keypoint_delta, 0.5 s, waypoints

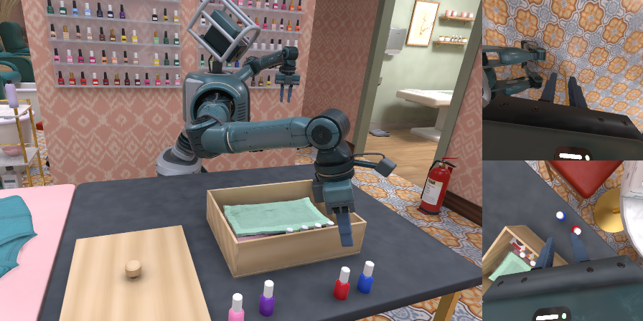R 220 337 515, 30 95 -8, -26 0 -97, 32. L 224 262 1513, 0 100 0, 100 0 -1, 23. Base. Camera 457, 2 36 93, 100 -6 0

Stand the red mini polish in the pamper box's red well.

R499525475506501479484500487 B500500500
